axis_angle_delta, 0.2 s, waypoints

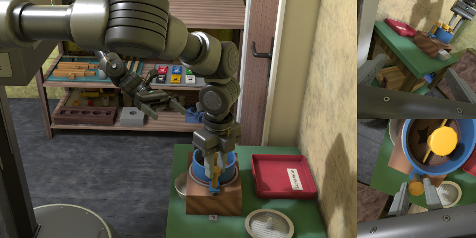R 580 -242 137, 0 0 -100, 78 63 0, 27. L 444 145 61, 67 -74 -9, -71 -67 22, 110. Camera 525 -1077 793, -3 85 -52, 100 4 0

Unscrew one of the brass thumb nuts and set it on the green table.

right position: 0.0 0.0 -0.1; rotation: -0.04 0.04 -1.00 0.3; gripper: 0.0
left position: 0.0 0.0 0.0
